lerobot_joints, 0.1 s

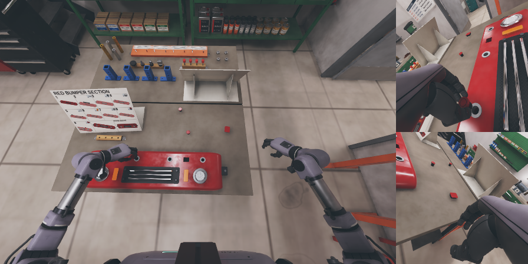R joints -20 49 114 58 -50 -22, 391 -391 142, 3 1 -100, 82 57 3, 40, tips 15 19 124, 23 74 126, 5 75 125, -11 40 66, -27 38 59. L joints -19 47 110 72 -57 -46, 361 372 113, 0 -4 -100, -62 78 -3, 19, tips 14 -30 125, 22 -64 126, 5 -64 125, -12 -41 60, -27 -39 55. Torso joints 668. Base. Head 0 69. Camera 216 0 875, 36 0 -93, 0 -100 0
{"right_j1.pos": -19.8, "right_j2.pos": 48.6, "right_j3.pos": 114.3, "right_j4.pos": 58.1, "right_j5.pos": -50.4, "right_j6.pos": -21.9, "right_grip.pos": 42, "right_thumb_x.pos": 14.7, "right_thumb_y.pos": 19.3, "right_thumb_z.pos": 124.3, "right_index_x.pos": 22.9, "right_index_y.pos": 74.4, "right_index_z.pos": 125.9, "right_middle_x.pos": 5.0, "right_middle_y.pos": 74.7, "right_middle_z.pos": 125.3, "right_ring_x.pos": -11.3, "right_ring_y.pos": 40.1, "right_ring_z.pos": 65.9, "right_little_x.pos": -27.0, "right_little_y.pos": 37.6, "right_little_z.pos": 59.5, "left_j1.pos": -18.7, "left_j2.pos": 47.0, "left_j3.pos": 110.4, "left_j4.pos": 71.9, "left_j5.pos": -56.7, "left_j6.pos": -45.7, "left_grip.pos": 20, "left_thumb_x.pos": 14.5, "left_thumb_y.pos": -29.6, "left_thumb_z.pos": 124.6, "left_index_x.pos": 21.9, "left_index_y.pos": -63.8, "left_index_z.pos": 125.9, "left_middle_x.pos": 5.0, "left_middle_y.pos": -64.1, "left_middle_z.pos": 125.2, "left_ring_x.pos": -11.5, "left_ring_y.pos": -41.0, "left_ring_z.pos": 60.4, "left_little_x.pos": -27.3, "left_little_y.pos": -38.6, "left_little_z.pos": 55.4, "t1.pos": 667.7, "forward.pos": 0.0, "left.pos": 0.0, "turn_left.pos": 0.0, "pan.pos": -0.1, "tilt.pos": 68.8}

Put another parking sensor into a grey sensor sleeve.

{"right_j1.pos": -19.8, "right_j2.pos": 48.6, "right_j3.pos": 114.3, "right_j4.pos": 58.1, "right_j5.pos": -50.4, "right_j6.pos": -21.9, "right_grip.pos": 42, "right_thumb_x.pos": 14.6, "right_thumb_y.pos": 19.0, "right_thumb_z.pos": 124.2, "right_index_x.pos": 23.4, "right_index_y.pos": 74.4, "right_index_z.pos": 125.9, "right_middle_x.pos": 5.0, "right_middle_y.pos": 75.0, "right_middle_z.pos": 125.3, "right_ring_x.pos": -11.4, "right_ring_y.pos": 40.1, "right_ring_z.pos": 65.6, "right_little_x.pos": -27.1, "right_little_y.pos": 37.6, "right_little_z.pos": 59.6, "left_j1.pos": -17.4, "left_j2.pos": 42.9, "left_j3.pos": 107.1, "left_j4.pos": 69.6, "left_j5.pos": -58.0, "left_j6.pos": -49.1, "left_grip.pos": 5, "left_thumb_x.pos": 15.3, "left_thumb_y.pos": -35.4, "left_thumb_z.pos": 122.6, "left_index_x.pos": 22.0, "left_index_y.pos": -60.8, "left_index_z.pos": 125.2, "left_middle_x.pos": 5.0, "left_middle_y.pos": -62.7, "left_middle_z.pos": 125.0, "left_ring_x.pos": -11.4, "left_ring_y.pos": -41.1, "left_ring_z.pos": 60.3, "left_little_x.pos": -27.1, "left_little_y.pos": -38.7, "left_little_z.pos": 55.4, "t1.pos": 667.7, "forward.pos": 0.0, "left.pos": 0.1, "turn_left.pos": 0.0, "pan.pos": -0.1, "tilt.pos": 68.8}
